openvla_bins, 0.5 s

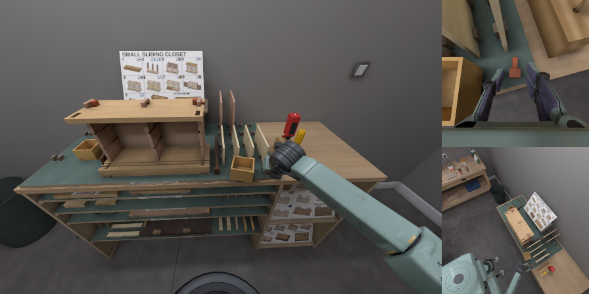R 213 100 635, 13 30 95, 97 14 -18, 43. Base. Camera 509, 0 -80 -60

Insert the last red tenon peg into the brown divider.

128 128 129 128 128 128 7 128 128 128
